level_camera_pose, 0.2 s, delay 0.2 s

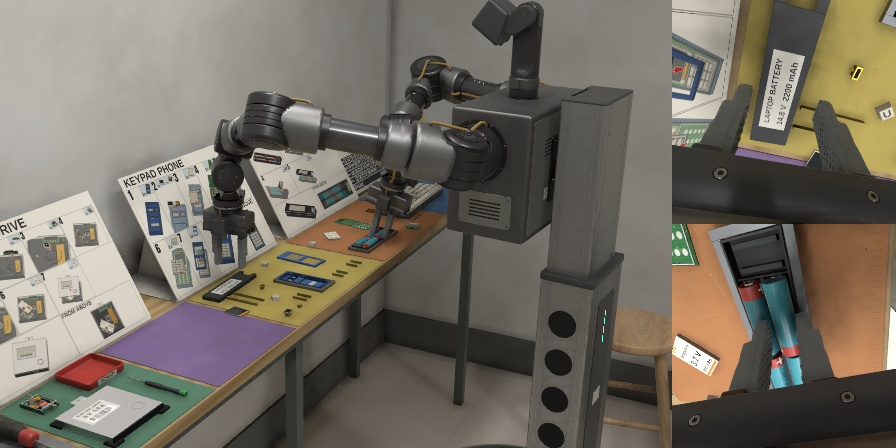R 123 784 2234, -21 97 12, 86 24 -45, 21. L -236 744 1907, 0 100 0, 91 0 -42, 52. Base. Camera 811, 0 32 95, 100 -1 0
R531696809479597512586524455021 L441686727500600500591500458052 B500500500

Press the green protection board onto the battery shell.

R531695809479597512586524455032
